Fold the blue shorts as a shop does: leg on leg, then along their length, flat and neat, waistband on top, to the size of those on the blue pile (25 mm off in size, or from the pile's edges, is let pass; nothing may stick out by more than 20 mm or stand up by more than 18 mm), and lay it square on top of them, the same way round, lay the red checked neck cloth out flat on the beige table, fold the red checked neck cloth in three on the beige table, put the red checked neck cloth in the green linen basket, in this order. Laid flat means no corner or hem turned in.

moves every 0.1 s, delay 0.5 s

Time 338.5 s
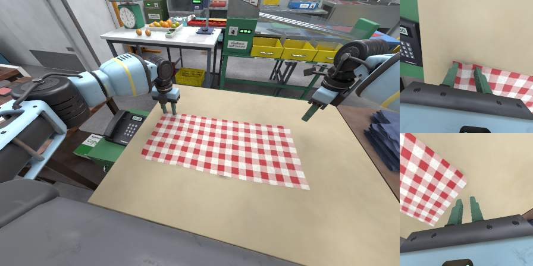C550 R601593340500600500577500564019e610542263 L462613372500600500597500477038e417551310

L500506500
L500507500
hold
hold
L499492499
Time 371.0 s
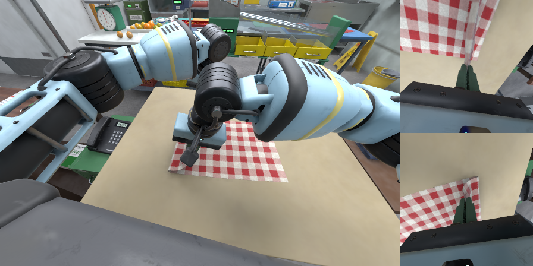C550 R492588300474596510404473507003e581542279 L496587356479598508403479508002e443539311

hold
R501501500 L501501500
R504505499501500503500 L503505499501500503500
R507510498501500507500 L507510499503501505500
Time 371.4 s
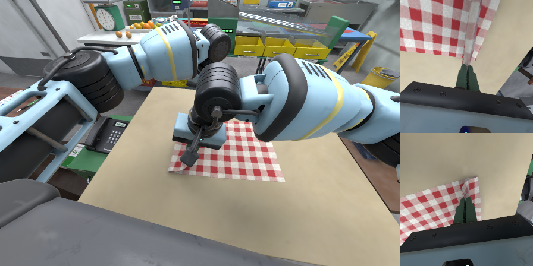C550 R492588300474596510404473507003e582542279 L497587356480598508403479508002e444539311

R510513498501501509500 L510513498504501507500
R510513499502501509500 L509513498504501507500
R510513498502500508500 L508512498503501507500
R509513498502500508500 L508512499503501506500
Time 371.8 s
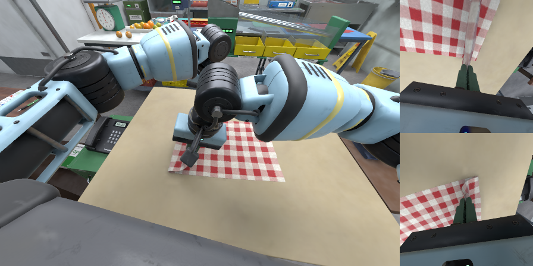C550 R493588300473596511404472507003e583543279 L497588356478597508403477508002e445540311

R510513498501501509500 L509512499503500506500
R509512499501501508500 L509511499503500506500
R506507499501500505500 L506507499502501504500
hold
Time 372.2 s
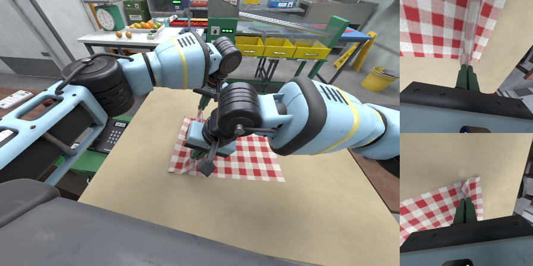C550 R497594299461591513409460507003e593550275 L501593355469594514406468508002e451542310

R499500500 L499500500
hold
hold
hold
